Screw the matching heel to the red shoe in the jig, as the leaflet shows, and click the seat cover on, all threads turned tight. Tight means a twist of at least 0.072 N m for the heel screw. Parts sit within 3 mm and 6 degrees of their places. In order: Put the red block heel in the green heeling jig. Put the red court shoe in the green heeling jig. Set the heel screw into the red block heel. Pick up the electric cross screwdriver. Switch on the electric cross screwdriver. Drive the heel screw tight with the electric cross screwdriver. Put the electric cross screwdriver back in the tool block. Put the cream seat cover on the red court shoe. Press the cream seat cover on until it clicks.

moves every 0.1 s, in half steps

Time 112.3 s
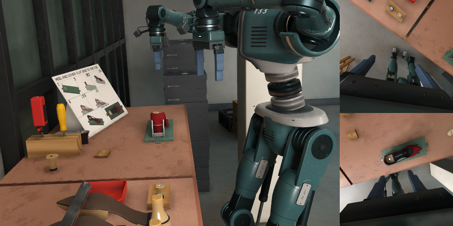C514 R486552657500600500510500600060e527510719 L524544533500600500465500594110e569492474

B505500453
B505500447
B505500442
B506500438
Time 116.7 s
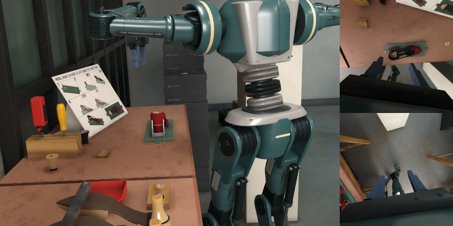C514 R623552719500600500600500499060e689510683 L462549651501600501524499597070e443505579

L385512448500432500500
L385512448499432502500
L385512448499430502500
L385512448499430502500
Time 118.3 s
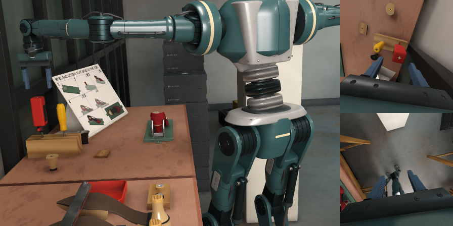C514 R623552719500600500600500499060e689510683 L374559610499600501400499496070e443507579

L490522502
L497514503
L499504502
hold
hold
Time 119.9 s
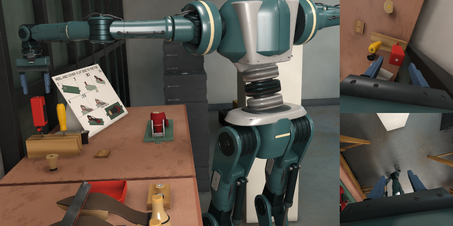C514 R623552719500600500600500499060e689510683 L373564610498600501400498496070e443508580

L500544496498510499500
L499550497498508499500
L500552500500506500486
L500546500
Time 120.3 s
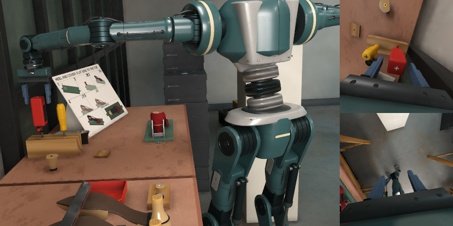C514 R623552719500600500600500499060e689510683 L373574610498600500400498502067e443511581

L498538499
L500530500
L499522502
L500510500
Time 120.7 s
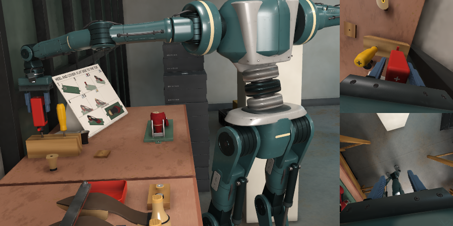C514 R623552719500600500600500499060e689510683 L372581610498600500400498502056e442513583

hold
L500500500
L499500502500500500460
L500500500500500500460
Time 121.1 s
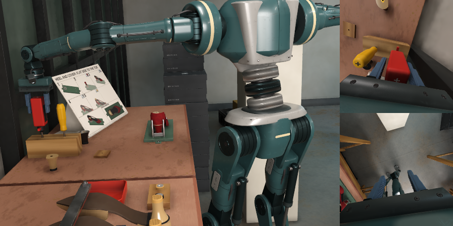C514 R624552719500600500600500499060e689510683 L372582610498600500400498502050e442513583

L500500500500500500460
L500500500500500500460
L500500500500500500490
L500500500500500500490
L500500500500500500490
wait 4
L500488500
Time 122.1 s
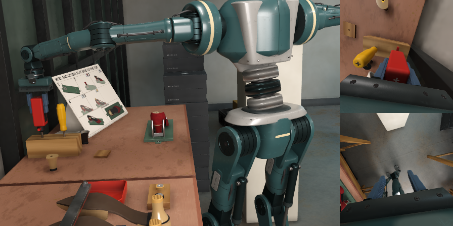C514 R623552719500600500600500499060e689510683 L373582610499600500400499502042e442513583

L500472500
L500448500
L500430500
L503422499
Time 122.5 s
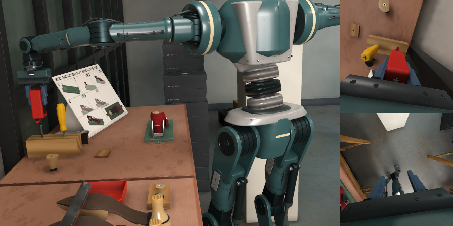C514 R623552719500600500600500499060e689510683 L372574610499600500400499502042e443511581

L504426502
L508446510
L518466523
L531480543
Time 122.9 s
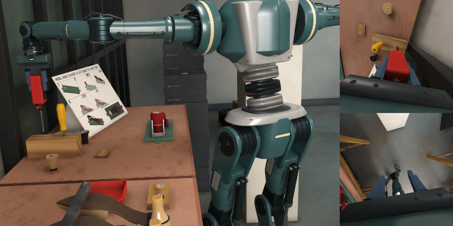C514 R623552719500600500600500499060e689510683 L374560612499600500400499502042e443508579

L546488564
L564490582
L577490592501500498500
L585488593e499492506
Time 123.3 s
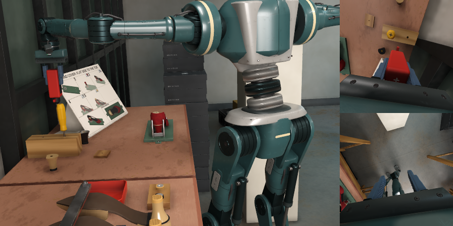C514 R623552719500600500600500499060e689510683 L387558628498600500400498502042e443508577

L592488588e499488506
L601486578
L607486568499500497500
L612486557
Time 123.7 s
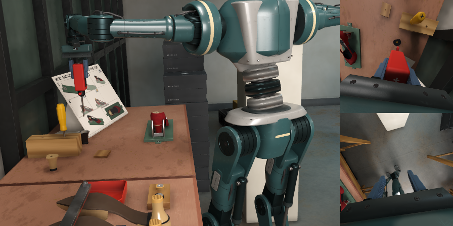C514 R623552719500600500600500499060e689510683 L408556645499600500400499502042e443506578

L617486548
L620486535
L624486523
L627488511
